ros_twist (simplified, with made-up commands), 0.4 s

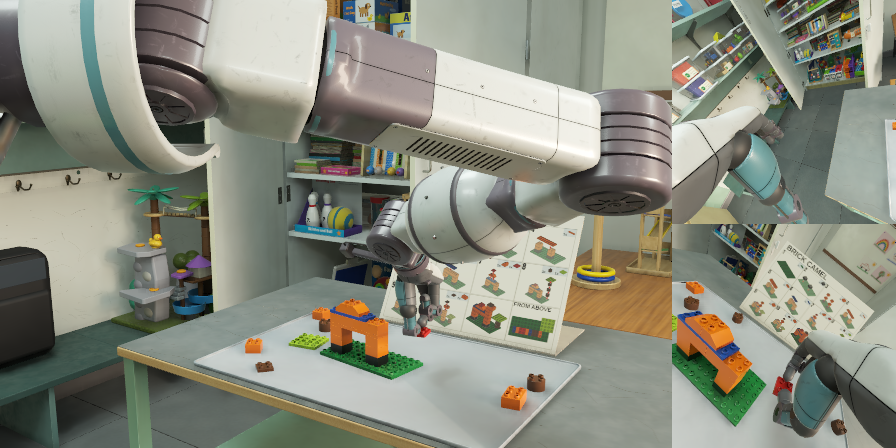R 682 -370 89, 7 -5 -100, 95 -30 8, 7, tips 24 39 133, 27 76 136, 9 55 79. L 683 236 465, 0 0 -100, -93 -37 0, 119, tips 22 14 152, 30 -130 154, 6 -130 154. Camera -559 -514 522, 96 23 -18, 24 -97 -1

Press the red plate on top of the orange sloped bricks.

right_twist: {linear: {x: 0.069, y: 0.203, z: 0.106}, angular: {x: -0.08, y: -0.02, z: -0.38}}
right_gripper: {position: 0.000}
right_thumb: {thumb_x: 0.000, thumb_y: 0.005, thumb_z: -0.001}
right_index: {index_x: 0.000, index_y: -0.005, index_z: 0.000}
right_middle: {middle_x: 0.000, middle_y: 0.000, middle_z: 0.000}
left_twist: {linear: {x: 0.000, y: 0.000, z: 0.000}, angular: {x: 0.00, y: 0.00, z: 0.00}}
left_gripper: {position: 0.119}
left_thumb: {thumb_x: 0.000, thumb_y: 0.000, thumb_z: 0.000}
left_index: {index_x: 0.000, index_y: 0.000, index_z: 0.000}
left_middle: {middle_x: 0.000, middle_y: 0.000, middle_z: 0.000}
